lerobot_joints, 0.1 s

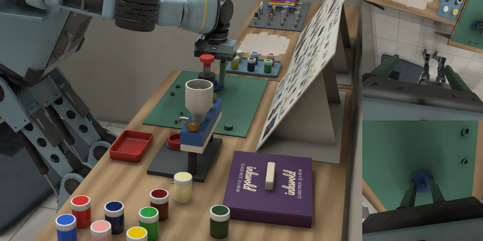R joints 116 21 -101 90 -92 78 162, 521 -74 31, 0 0 -100, -100 5 0, 32. L joints 153 54 -84 119 127 -108 73, 353 238 357, 0 0 -100, 0 -100 0, 110. Torso joints 391. Camera 849 -1649 703, -23 86 -45, 96 26 1
{"right_j1.pos": 116.0, "right_j2.pos": 21.1, "right_j3.pos": -101.4, "right_j4.pos": 89.9, "right_j5.pos": -91.6, "right_j6.pos": 77.7, "right_j7.pos": 162.0, "right_grip.pos": 30, "left_j1.pos": 153.2, "left_j2.pos": 54.0, "left_j3.pos": -83.8, "left_j4.pos": 119.4, "left_j5.pos": 126.5, "left_j6.pos": -108.3, "left_j7.pos": 72.7, "left_grip.pos": 100, "t1.pos": 391.3}

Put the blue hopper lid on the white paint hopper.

{"right_j1.pos": 116.0, "right_j2.pos": 21.1, "right_j3.pos": -101.4, "right_j4.pos": 89.9, "right_j5.pos": -91.6, "right_j6.pos": 77.8, "right_j7.pos": 162.0, "right_grip.pos": 12, "left_j1.pos": 153.2, "left_j2.pos": 54.0, "left_j3.pos": -83.9, "left_j4.pos": 119.4, "left_j5.pos": 126.5, "left_j6.pos": -108.3, "left_j7.pos": 72.7, "left_grip.pos": 100, "t1.pos": 391.3}
